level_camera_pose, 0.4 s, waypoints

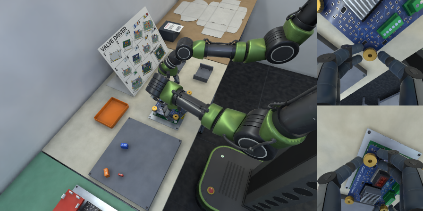R 15 715 635, 1 100 0, 100 -1 2, 25, tips 0 -22 146, 12 20 146, -12 20 147. L 45 716 454, -1 100 0, 97 1 22, 26, tips 0 22 145, 12 -21 147, -12 -21 147. Base. Camera 766, -4 81 58, 100 5 0
R504679409501600500600499502025t500500500i500500500m500500500 L511679364499600500597501522026t500500500i500500500m500500500 B500500500

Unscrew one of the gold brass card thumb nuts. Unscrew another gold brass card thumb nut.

R503679409500600500600500495026m500501500 L511679364500600500599500514026i500501500m500501500
